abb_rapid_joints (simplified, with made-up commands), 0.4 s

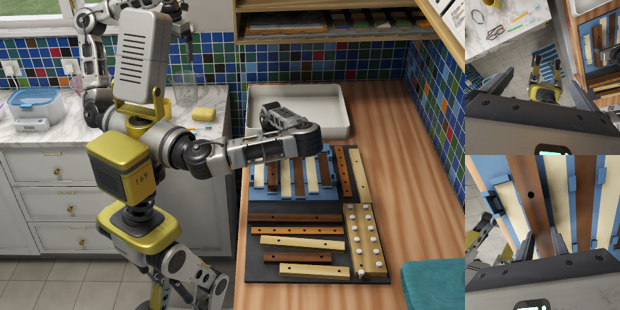R joints 107 53 -116 114 -86 75 24, 401 -221 61, 0 0 -100, 57 -82 0, 32. L joints 156 26 -111 88 147 -105 58, 322 111 427, 0 0 -100, 0 -100 0, 110. Torso joints 403. Base. Camera -727 -1005 1132, 61 52 -60, 62 -78 -6
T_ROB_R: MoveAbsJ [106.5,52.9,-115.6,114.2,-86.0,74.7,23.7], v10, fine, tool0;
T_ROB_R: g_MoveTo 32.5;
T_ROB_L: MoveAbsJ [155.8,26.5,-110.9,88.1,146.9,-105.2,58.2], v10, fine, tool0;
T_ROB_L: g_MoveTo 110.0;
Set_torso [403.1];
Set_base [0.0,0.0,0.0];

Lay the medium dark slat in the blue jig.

T_ROB_R: MoveAbsJ [106.5,52.3,-117.1,114.3,-86.6,73.1,24.7], v20, fine, tool0;
T_ROB_R: g_MoveTo 0.6;
T_ROB_L: MoveAbsJ [155.8,26.6,-110.9,88.3,146.8,-105.0,58.3], v10, fine, tool0;
Set_base [-0.1,0.0,0.0];
